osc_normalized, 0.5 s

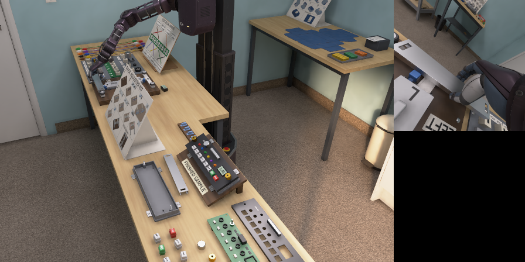R 602 -236 822, 3 4 -100, 97 -25 2, 31, tips 13 18 104, 19 61 105, 6 61 105, -8 34 48, -17 32 46. Base. Camera 1293 1612 1707, -51 -66 -55, -79 61 0

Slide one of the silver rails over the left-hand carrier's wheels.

[0.019, 0.067, 0.002, 0.000, 0.000, 0.000, 0.61, 0.000, 0.000, 0.000, 0.000, 0.000, 0.000, 0.000, 0.000, 0.000, 0.000, 0.000, 0.000, 0.000, 0.000, 0.000, 0.000, 0.000, 0.000]
